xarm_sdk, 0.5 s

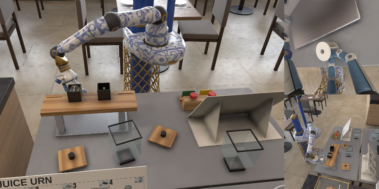R 260 -551 37, 54 21 -82, -76 -30 -57, 68, tips 0 -111 129, 6 3 146, -7 4 146. Base. Camera 1359 -664 891, -72 32 -62, 39 92 3
arm.set_servo_cartesian([260.0, -551.2, 36.6, -144.9, -0.2, -68.3])
arm.set_gripper_position(406)
arm.move_thumb(0.0, -110.7, 129.0)
arm.move_index(6.1, 3.5, 145.6)
arm.move_middle(-7.1, 3.8, 145.8)
base.move(0.0, 0.0, 0.0)

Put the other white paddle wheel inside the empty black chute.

arm.set_servo_cartesian([281.3, -546.3, 119.9, -147.1, -13.2, -54.9])
arm.set_gripper_position(400)
arm.move_index(-6.5, 2.9, 139.3)
arm.move_middle(5.7, 3.2, 139.6)
